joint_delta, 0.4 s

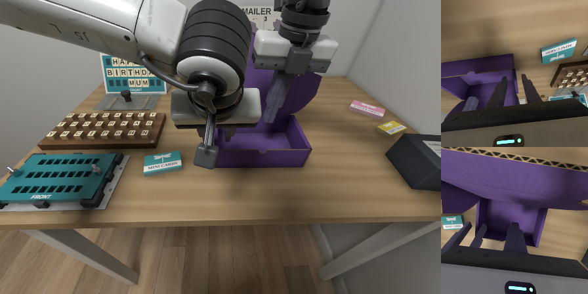R joints 125 21 -111 81 -58 83 -131, 507 -85 107, 8 8 -99, 10 -99 -7, 0. L joints 127 17 -107 114 -92 77 -78, 465 36 74, 54 5 -84, -10 100 0, 40. Torso joints 210. Base. Head 4 44. Camera 152 5 343, 72 5 -70, 7 -100 0

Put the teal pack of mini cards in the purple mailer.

R525576474547494497494500 L509519537442597537417540 B500500500 E500500
